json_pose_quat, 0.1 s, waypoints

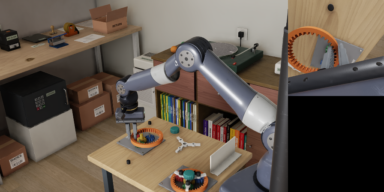R 610 229 872, -1 0 -100, 58 82 -1, 13. Base. Camera -570 826 1670, 79 -44 -43, -52 -85 -7
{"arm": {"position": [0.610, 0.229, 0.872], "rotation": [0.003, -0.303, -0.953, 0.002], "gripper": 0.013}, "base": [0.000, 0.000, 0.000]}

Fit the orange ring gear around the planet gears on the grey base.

{"arm": {"position": [0.650, 0.223, 0.864], "rotation": [0.003, -0.208, -0.978, 0.001], "gripper": 0.000}, "base": [0.000, 0.000, 0.001]}
